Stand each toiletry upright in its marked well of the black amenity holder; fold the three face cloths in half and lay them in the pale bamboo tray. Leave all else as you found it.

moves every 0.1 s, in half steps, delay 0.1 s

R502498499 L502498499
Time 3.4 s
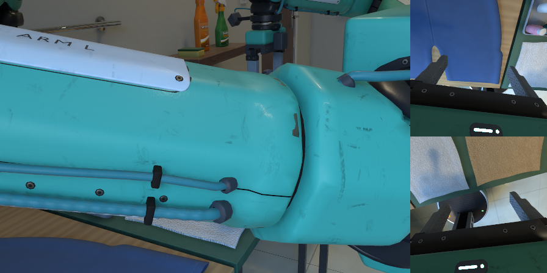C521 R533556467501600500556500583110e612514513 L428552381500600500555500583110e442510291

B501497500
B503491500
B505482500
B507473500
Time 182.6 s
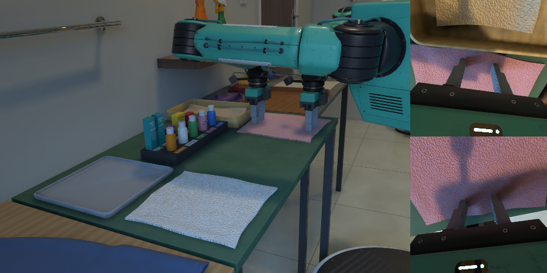C521 R581611552500600500554500584044e632532625 L540611578500600500553500585047e490529504

hold
R503500501500500500497 L502502499500500500497
hold
R502500499500500500497 L502504499500500500497
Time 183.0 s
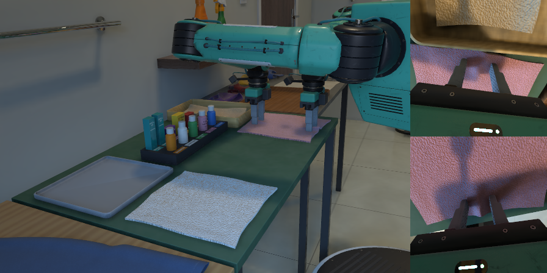C521 R581611552500600500553500584039e632532625 L540611578500600500553500585043e490530504

hold
R502502499500500500497 L502502499499500498497
hold
R502500499500500500497 L502504499500500500497
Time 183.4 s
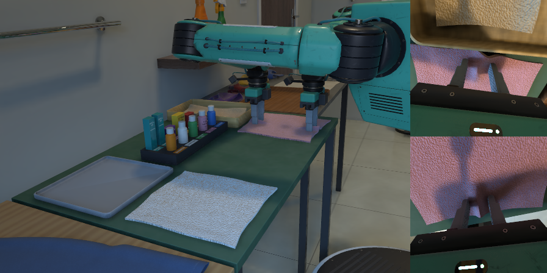C521 R581611552500600500553500585034e632532625 L540611578500600500553500585039e490530504

hold
R502500499500500500497 L502504499500500500497
hold
R502500499500500500497 L502502499500500500497
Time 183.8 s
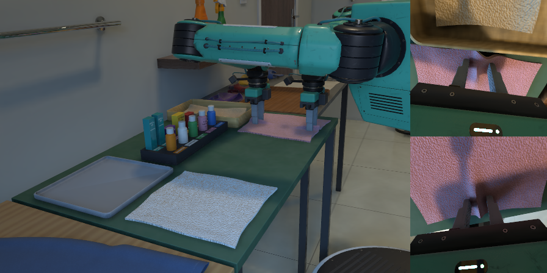C521 R581611552500600501553500585029e632532625 L540611578500600500553500585035e490530504

hold
R503500501500500500497 L502504499500500500497
hold
R502502499500500500497 L502504499500500500497
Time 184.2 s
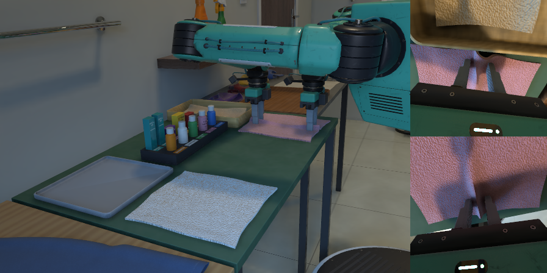C521 R581611552500600501553500585024e632532625 L540611578500600500553500585031e490530504

hold
R500500500500500500497 L502504499500500500497
hold
R502500499500500500497 L502504499500500500497
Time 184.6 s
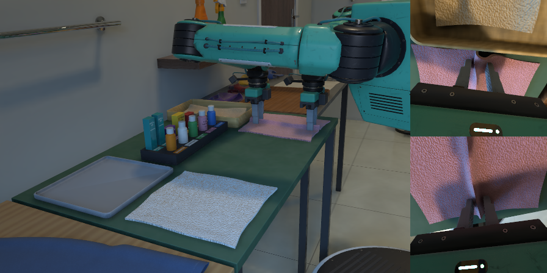C521 R581611552500600501553499585019e632532625 L540611578500600500553500585027e490530504

hold
R502500499500500500497 L502502499500500500497
hold
R502502499500500500497 L500504500500500500497
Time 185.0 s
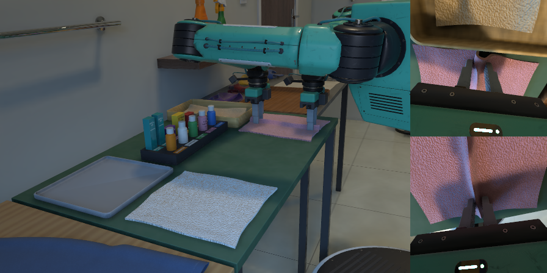C521 R581611552500600501553499585014e632532625 L540611578500600500553500585023e490530504

hold
R502500499500500500497 L502502499500500500497
hold
R502500499500500500497 L502504499500500500497
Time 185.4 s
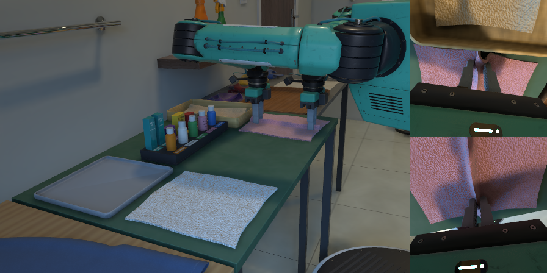C521 R581611552500600501553499585008e632532625 L540611578500600500553500585019e490530504

hold
L502504499500500500497
hold
hold
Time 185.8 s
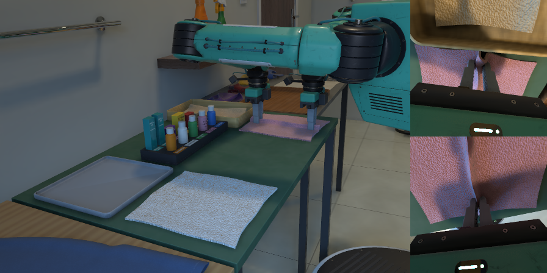C521 R581611552500600501553499585005e632532625 L540611578500600500553500585016e490530504

R500500500498500501507
hold
hold
hold
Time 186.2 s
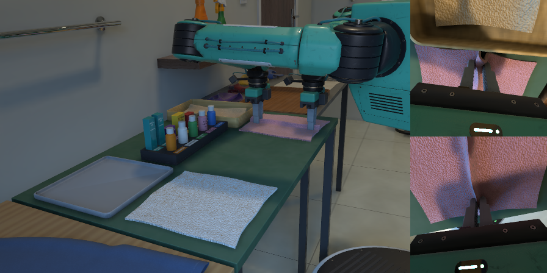C521 R581611552500600500553500585005e632532625 L540611578500600500553500585016e490530504

hold
R502502499501500502504 L502504499500500500495
hold
L502504499500500500495
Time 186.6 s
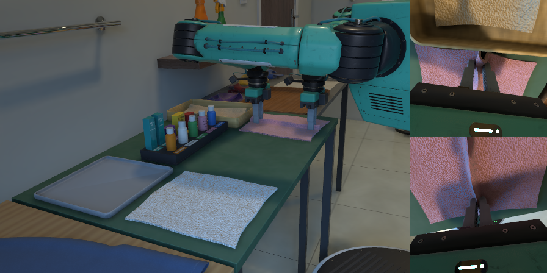C521 R581611552499600500553500585005e632532625 L540611578500600500553500585014e490530504

L500504500500498500496
hold
L501504497500500500496
hold
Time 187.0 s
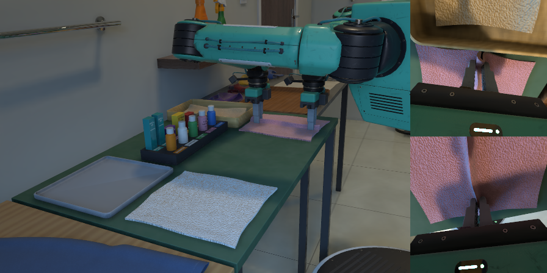C521 R581611552499600500553500585005e632532625 L540611578500600500553500585009e490530504

L500504500500500500497
hold
hold
R502496499 L499498498
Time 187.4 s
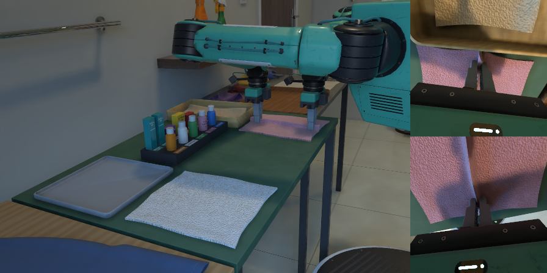C521 R581611552499600501553500585005e632532625 L540611578500600500553500585006e490530504

R502490499 L499492498500500500497
R502480499 L500482500
R502468499 L502468499e502478499
R503456498 L502454499
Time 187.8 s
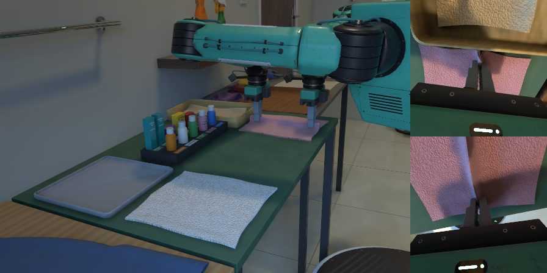C521 R581608552499600500553500585005e632531625 L540608578501600500553500585005e490529504

R503448498 L502446499
R502440499 L502440499499500503504
R502436499501500497500 L502436499
R503434498 L502434499
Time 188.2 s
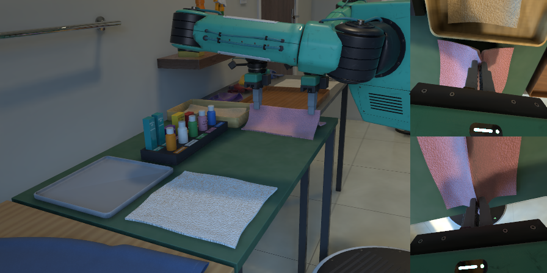C521 R581596552499600500553500585005e634524626 L540596578500600500553500585005e490523502

R502434499e511458498 L500434500e502468496
R502434499 L500432500e505466497
R502434499 L501432502e505468497
R500434500 L500434500e504474495
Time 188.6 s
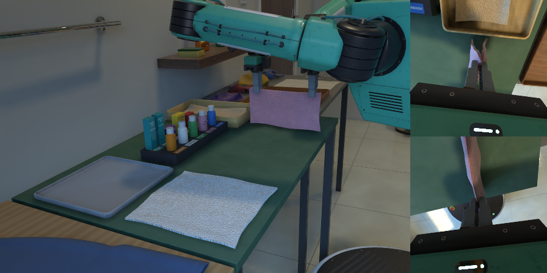C521 R581582552500600501553499585005e636515625 L540582578500600500553500585005e491515501

R494436502 L494436502e504476495
R479446504 L477446505e503482493
R462458511 L462458511500498500500e501486490
R449476514 L447476513
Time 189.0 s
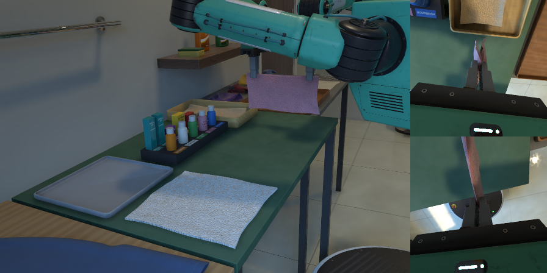C521 R578569553500600500553499585005e637508624 L536569579500600500553500585005e491510499

R443490518500498500500 L439490516500496500500
R440498518 L438498515
R442500517500498500500 L439498516501498502500
R442500517501496502500 L439498516501498502500
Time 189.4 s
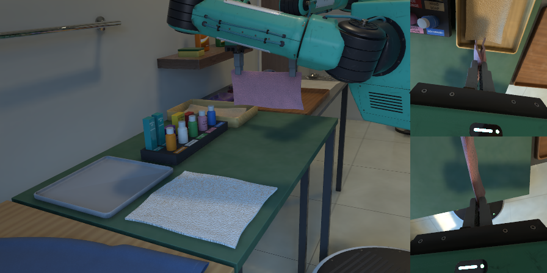C521 R565567557501600500552499585005e632508621 L523567582501600500551500586005e490510496

R443500518 L439498516501496502500
R441500520499498503500 L439498516e501502504
R441500520498498501500 L439498516499498503500
R443500518500496500500 L441496515499496503500
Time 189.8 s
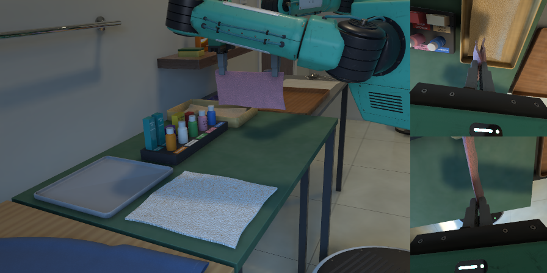C521 R551567561500600500551500586005e626510618 L508567586500600500550500587005e490512495

R443500518 L441498515
R440500518501498502500 L439498516
R441500520501496502500 L439498516501498502500
R442502521 L439500516501496502500
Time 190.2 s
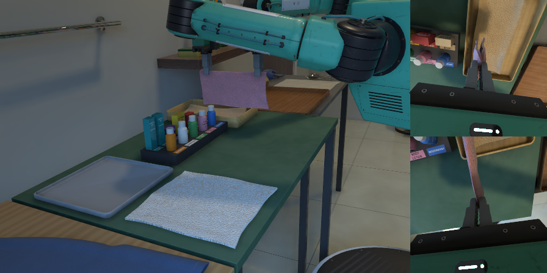C521 R538567565501600500549500587005e619512613 L495567589500600499548501588005e490513496

R442502521501498502500 L440500518
R442504521 L442502521500498500500e511506528
R443508523 L443506523
R448510522 L448508522501498502500
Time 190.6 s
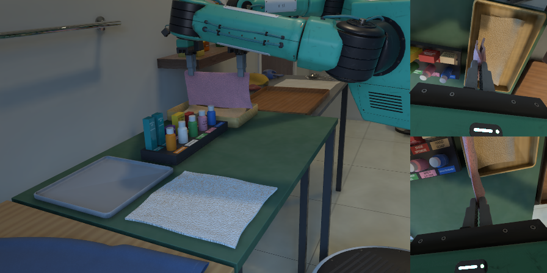C521 R525568570501600500548500588005e611514607 L481568593501600499546500589005e491515500

R452510522501498502500 L454508521
R462510518 L462506518
R473508513 L474506515
R482506509 L482502509
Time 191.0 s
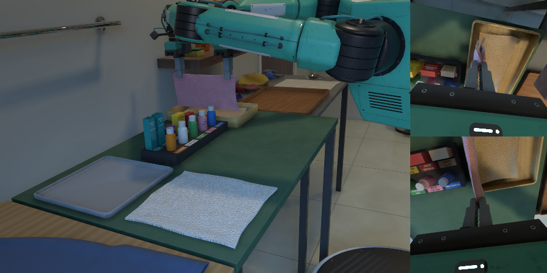C521 R515570574500600500547500588005e605517601 L471570597501600499546500589005e493517507

R490504507 L492500505
R498502504500500500500 L497500502
hold
R503498498
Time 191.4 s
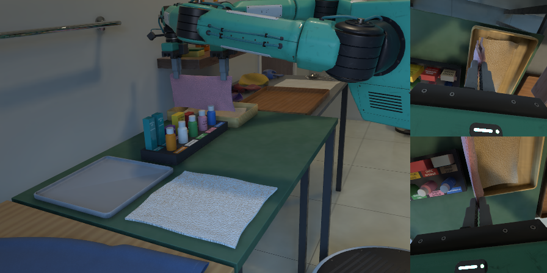C521 R512571576500600500547500588005e603518599 L468571598500600500546500589005e494519509

hold
hold
hold
R504498499 L504496499
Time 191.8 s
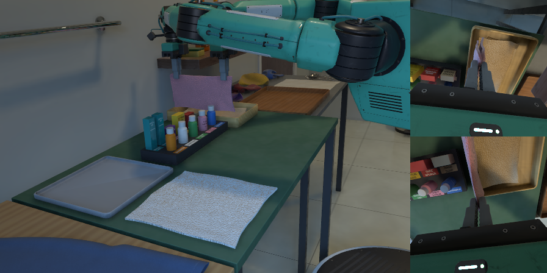C521 R512571576500600500547500588005e602518599 L468571598500600500546500589005e494519509

R506496501
hold
R504498499
hold
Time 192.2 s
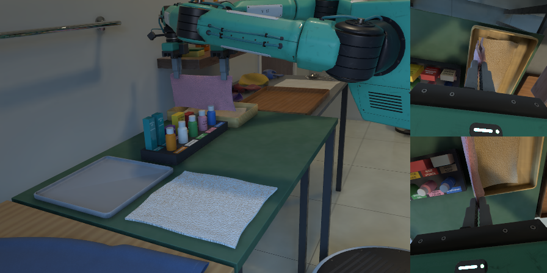C521 R512571576500600500547500588005e603518599 L469571599500600500546500589005e494518509

hold
hold
hold
hold
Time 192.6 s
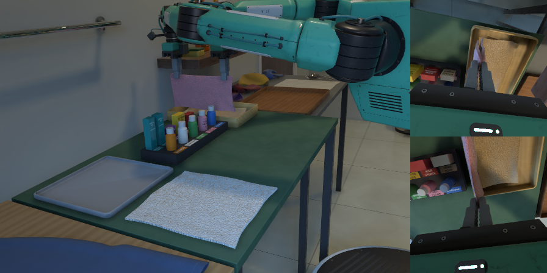C521 R512571576500600500547500588005e603518599 L469571599500600500546500589005e494518509

hold
hold
hold
R504502499 L504502499
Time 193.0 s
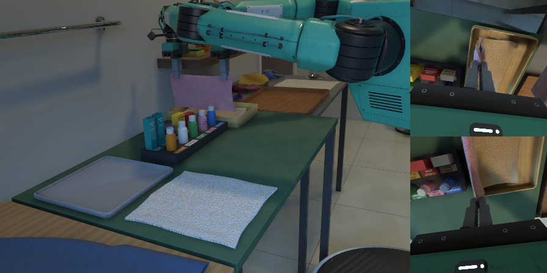C521 R512571576500600500547500588005e603518599 L469571599500600500546500589005e494518509

R504506499 L504506499
R504514499 L503514501
R504522499 L503522501
R506528501 L504528502
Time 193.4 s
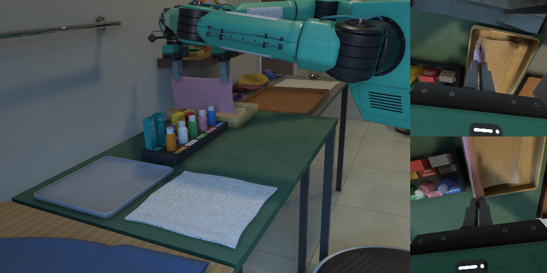C521 R513574576500600500547500588005e603519599 L469574599500600500546500589005e494520509

R508530504 L505530504
R513530508 L509528511504500499500e504514509
R514528515e510512512 L511526517508500497500
R516522521 L513520520511500495500
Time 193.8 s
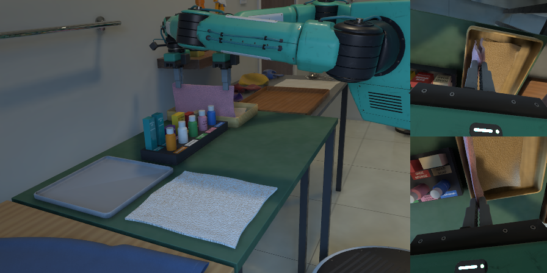C521 R514581577500600500547500588005e604523601 L470581601501600501546498589005e494523510

R517518522 L515518523514500493500
R517516522 L515514523518500491500
R517514522 L514512522518500491500
R516512521498500501500 L514510522521500491500
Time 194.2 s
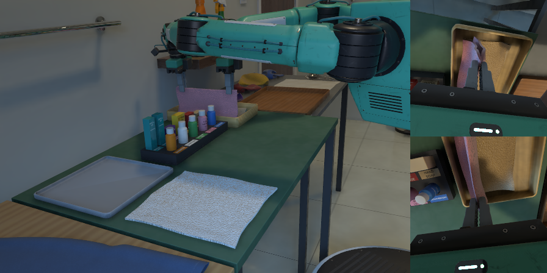C521 R517585582500600500547500588005e607524605 L472585606507599512546486588005e493527509

R517512522497500502500 L515512523521500491500
R516514521495500503500 L514514522519500490500
R514514522493500504500 L514516522519500490500
R514516522492500503500 L514518522519498490500
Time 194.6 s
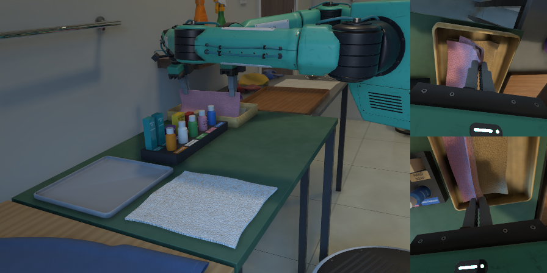C521 R520589587498600497547503588005e611526610 L475589611514596526544471585005e491531507

R517520522492500503500 L514518522521500491500
R516522521493500504500 L515520523521500491500
R515522523493500504500 L514522522519500490500e500532500
R514524522492500503500 L514524522516500492500e503526505
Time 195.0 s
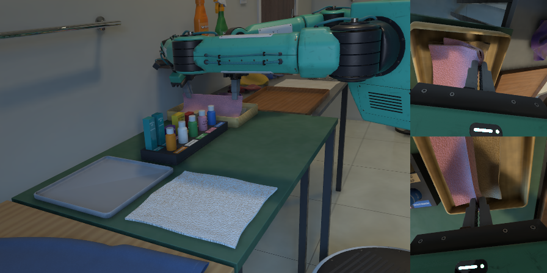C521 R522594592495600492547509588005e616530614 L478593616521590539542456579005e490538504

R513524520493500504500 L513524520513500494500
R514526517495498503500 L515526519511500495500
R514526517495500503500 L512526518509500496500
R513524516495500503500 L510522515508498497500
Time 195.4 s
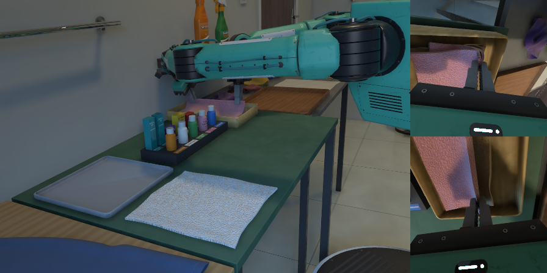C521 R525600597493599488546514588005e620535618 L480600620525585547539447575005e490543504

R512520514 L510520512505500497500
R508514509498500501500 L508512509505500497500
R505508504498500501500 L506508506
R504502502
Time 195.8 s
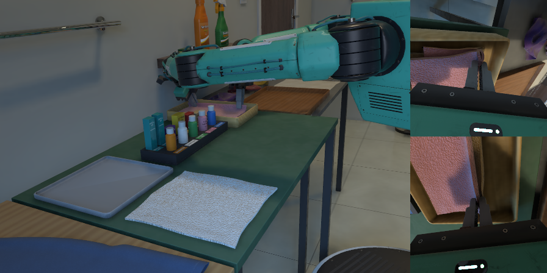C521 R526604600492599485546517587005e623538620 L482604623527582550538443573005e492548506

L503498501501500502500
hold
hold
R502498499500500500521 L502498499500500500521
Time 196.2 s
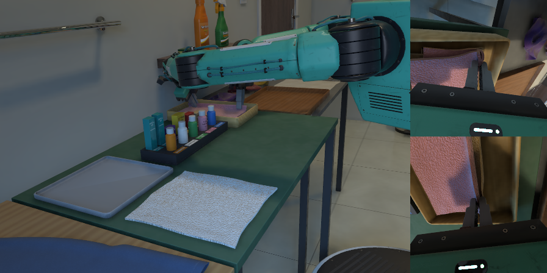C521 R526605600492599485546517587005e623539620 L482604623526582551538443573005e492548506

hold
hold
hold
R503496501 L504498499
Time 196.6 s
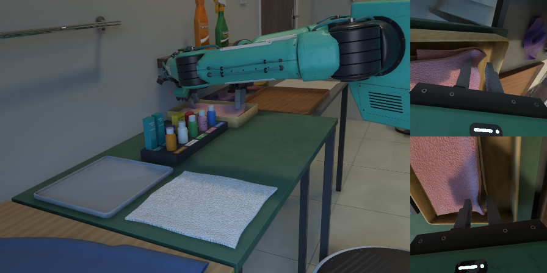C521 R526604600492599485546517587026e623539620 L482604623526582551538443573026e492548506

R504492502 L506496501502500499500
R506486501 L506488501503500498500
R506476498 L505478497506500498500
R502468492 L502468492
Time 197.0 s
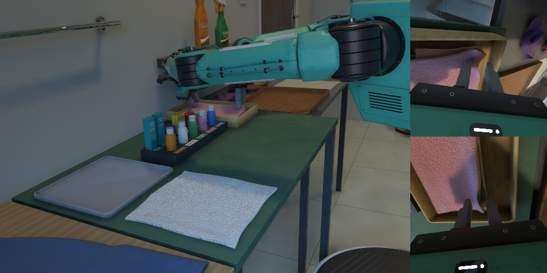C521 R527603600492599485546517587026e623538620 L482602623527581552537441572026e491548505

R496462483502500499500 L498462482498500501500
R495460474502500496500 L494458476
R495460470 L494460473495500503500
R498464468503500498500 L499462469493500504500e491468487
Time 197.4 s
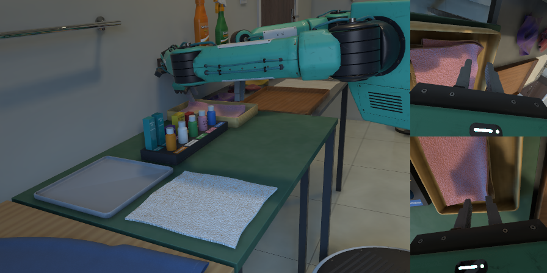C521 R525595596493599486546515587026e622534619 L481595619527581552538442572026e489545501

R507468467508502497500 L510464467489502505500
R515470464509504496500 L516468466486502507500
R521472462508504495500 L521474467484504508500
R521476462508504495500 L524476467484504508500
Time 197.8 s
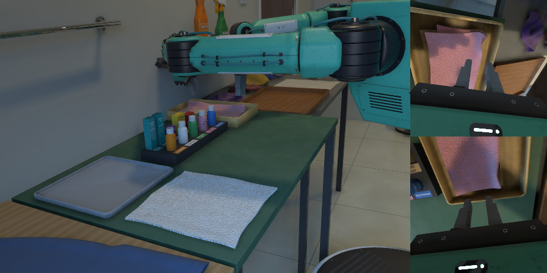C521 R527588589496600492549509587026e620528617 L483588612523587544541450576026e487537497

R521476462508504495500 L522476469484504508500
R519478466507502496500 L520478472487504509500
R516482473505502497500 L518480476488504508500
R513488480503502498500 L514486481490502507500
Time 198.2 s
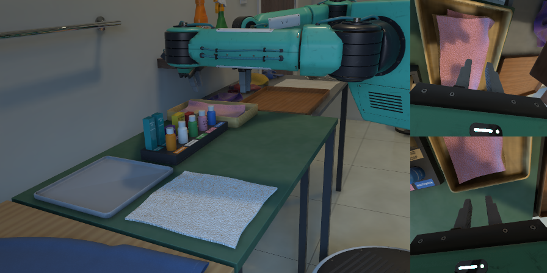C521 R530583581499600498551503586026e618523616 L487583606519592534546461580026e486532495

R510490486503502498500 L511492488
L508494495496502501500
hold
L504496499500500500500
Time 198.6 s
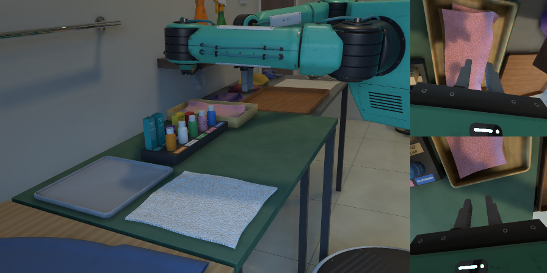C521 R532582579500600500552500586026e618521615 L488582604517594530548466581026e486529495

R503498498
L502498499
R505498497500500500530 L505498497498500501530
R509498492 L512498492497502502500
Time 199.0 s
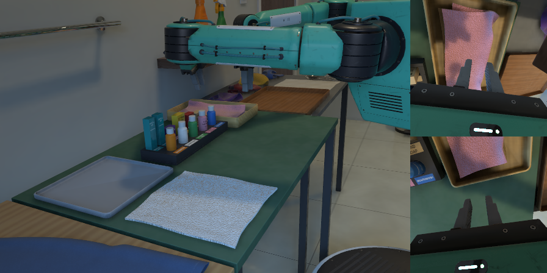C521 R532582578500600500552500586026e618521615 L489582604517594530547466581026e486529495

R518498481500504500500 L522498486493504504500
R530500466500506500500e507490503 L532498476490506507500e502482503
R540500455501508502500 L543498467486508512500
R545500449501508502500 L552500459483508514500
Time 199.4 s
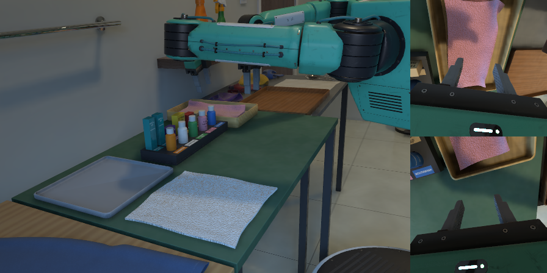C521 R536582573500600500554500584056e619520615 L494582600515596523552473581056e487527494

R546502446500510500500 L556502458482510512500
R546502443499510498500 L556502458482510512500
R545504442500510500500 L555502457480510513500
R545504442500510500500 L554502455481510515500e509478513
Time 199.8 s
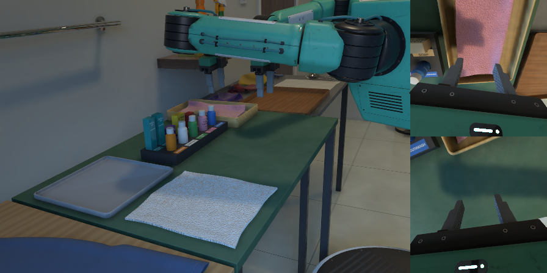C521 R546583561500600500560500580056e620518616 L506583591506599509559489580056e487523494

R546504439499510498500 L555502452486510512500e505480504
R547506436499510498500 L559504447493512504500e498490489
R546508432500512500500 L559506444498512501500
R547508429500512500500 L558510443498512501500
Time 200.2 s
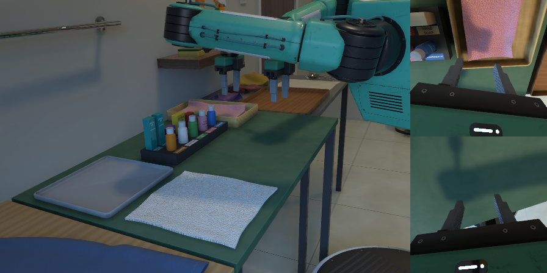C521 R555584547500600500567500574056e619516614 L518584580500600501566500575056e488518494

R543508434498510501500 L555510445499510498500
R536508443498508501500 L548508452499508498500
R530506454499508498500 L538506463499508498500
R521504470 L527502475e499498496
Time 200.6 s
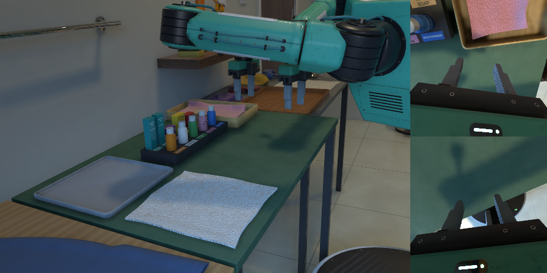C521 R564586533500600500572500569056e614516610 L529586569500600501571500570056e486519489

R511502483500502500500 L515500486500502500500
R506500494
hold
R503498501
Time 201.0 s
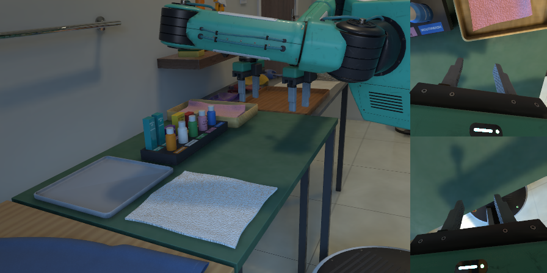C521 R566587530500600500573500568056e612516608 L531587567500600501573500569056e485519487

hold
B499502501
B497509505
B494520511
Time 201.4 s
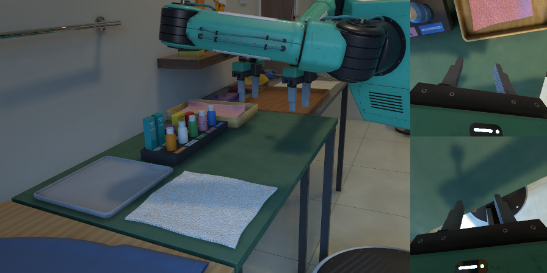C521 R565587530500600500573500568056e612516608 L531587566500600500572500569056e485519487

B491530518
B488539523
B485547528
B482554532
